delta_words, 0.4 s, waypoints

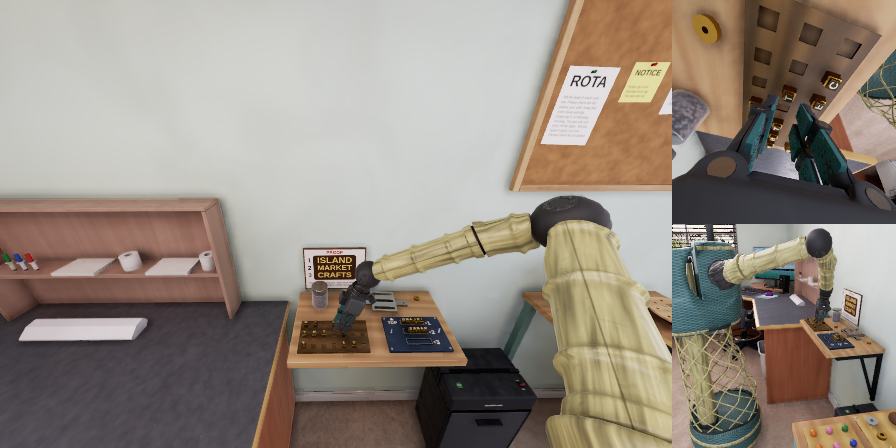R 20 662 590, -37 93 -2, 2 -2 -100, 27. Base. Camera 728, 0 41 91, 100 0 0

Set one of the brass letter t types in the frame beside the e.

R left 7 down 3 tipaway 1 B500500500
